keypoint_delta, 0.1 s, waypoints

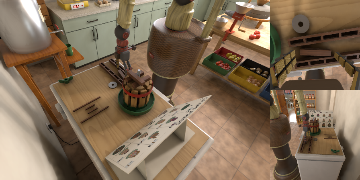R -48 623 736, 0 100 0, -56 0 83, 123. Base. Camera 674, 4 73 68, 100 -6 0

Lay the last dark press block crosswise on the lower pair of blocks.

R499509501501501501499500500 B501500500
